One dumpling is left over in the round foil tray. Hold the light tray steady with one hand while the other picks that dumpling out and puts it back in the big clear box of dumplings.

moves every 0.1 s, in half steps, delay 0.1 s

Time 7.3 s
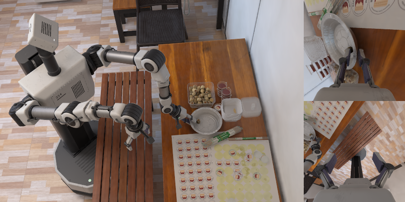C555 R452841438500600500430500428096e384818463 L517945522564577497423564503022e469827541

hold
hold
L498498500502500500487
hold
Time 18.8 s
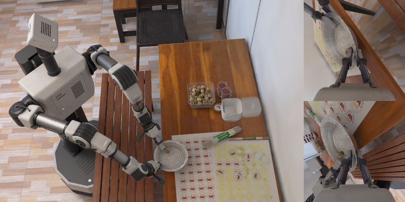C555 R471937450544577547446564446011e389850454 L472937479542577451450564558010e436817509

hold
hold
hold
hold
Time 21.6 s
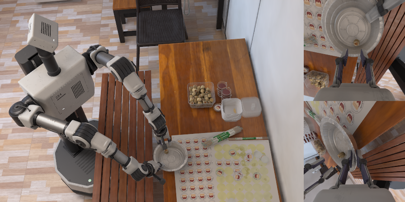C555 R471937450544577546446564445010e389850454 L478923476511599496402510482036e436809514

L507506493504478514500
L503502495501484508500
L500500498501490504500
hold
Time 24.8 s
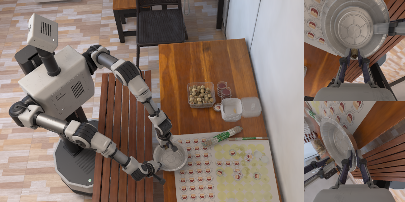C555 R471937450544577547446564445010e389850454 L478926473500600500414500449021e440814513

hold
hold
hold
L504498512
L512496525
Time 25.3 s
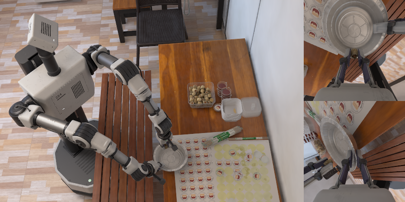C555 R471937450544577547446564445010e389850454 L478924473500600500414500449021e440813514

L520494544
L526494557500502500500
L537494578
L545492591500502500500
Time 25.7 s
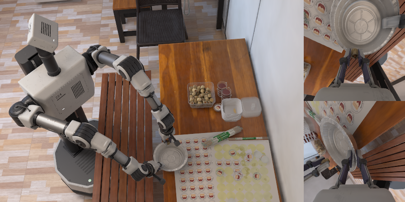C555 R471937450544577547446564445010e389850454 L482924481500600500414500449021e444811519

L550494600500504498500
L551494604
L551494602502502500500
L551496602502502500500
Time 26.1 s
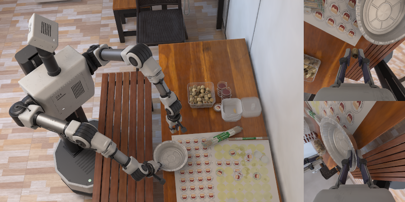C555 R471937450544577547446564445010e389850454 L491923498500600499413499451021e456807536

L553498602
L553500604504502497500
L553500604504504497500
L553500604
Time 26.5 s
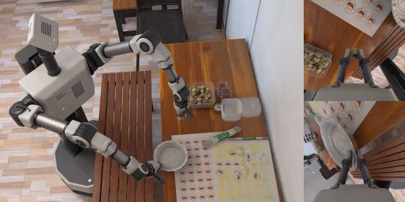C555 R471937450544577547446564445010e389850454 L504923521499600499412499452021e467808557

L551502604
L551504604502502498500
L553504602
L550504600504502499500
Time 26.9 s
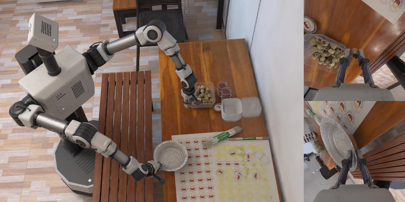C555 R471937450544577547446564445010e388850454 L515924542500600499411499454021e473812579

L548504594504502499500
L540504583
L531502564502502498500
L523500549
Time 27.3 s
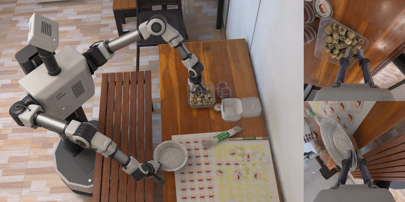C555 R471937450544577547446564445010e388850454 L525925560499600499410499456021e475819595

L517500536
L512500527
L504500516
hold
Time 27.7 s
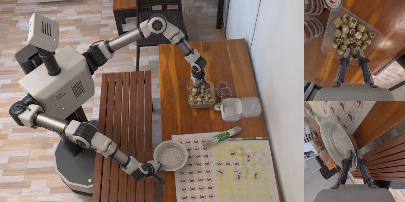C555 R471937450544577547446564445010e388850454 L529926568500600499410499456021e475823601

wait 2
L496496501
hold
L496494501
hold
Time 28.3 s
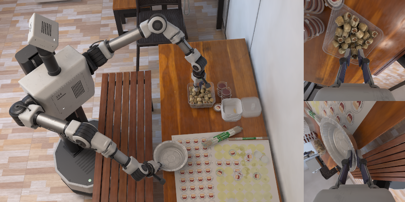C555 R471937450544577547446564445010e388850454 L529926569500600500410500456021e475823601

hold
hold
L496506503
L496516503
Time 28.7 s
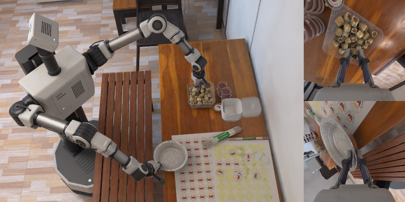C555 R471937450544577547446564445010e388850454 L529926569500600500410500456021e475823601

L494532503
L496542503
L495546505
L496540503
